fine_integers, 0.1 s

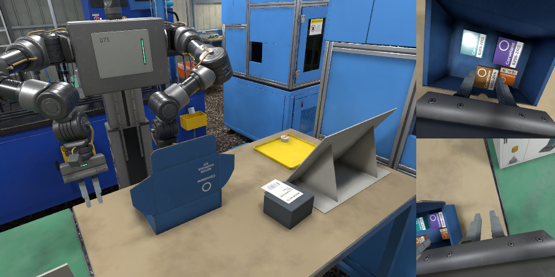R 586 -231 163, 31 2 -95, 7 -100 0, 19. L 504 31 74, 17 1 -99, 7 -100 0, 44. Base. Camera 1286 -210 633, -81 39 -43, 45 89 -4
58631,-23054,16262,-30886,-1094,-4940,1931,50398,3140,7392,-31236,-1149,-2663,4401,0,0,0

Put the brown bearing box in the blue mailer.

58660,-23003,16268,-30893,-1095,-4938,1931,50146,3112,3517,-31254,-1144,-2727,3096,1,2,3
